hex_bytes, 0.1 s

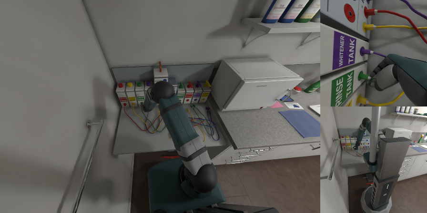R -169 758 656, -69 33 64, 45 89 3, 1, tips 14 36 124, 16 59 125, 7 44 67. Base. Head -10 49. Camera 1661, 0 76 65, 100 0 0

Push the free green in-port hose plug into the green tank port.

7F68047EC800800800DE7800800800800800800800800800800800800800800
